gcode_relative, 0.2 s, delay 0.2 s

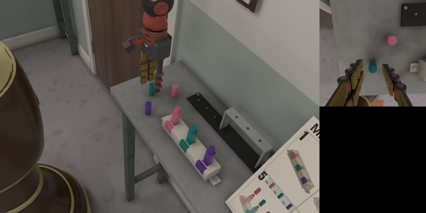R 509 -195 58, 0 0 -100, -6 -100 0, 42. Base. Camera 92 -730 729, 43 50 -76, 81 -59 7

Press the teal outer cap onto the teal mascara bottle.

G91 G1 X0.2 Y0.1 Z-1.0 A0.0 B0.0 C0.0 S29.5
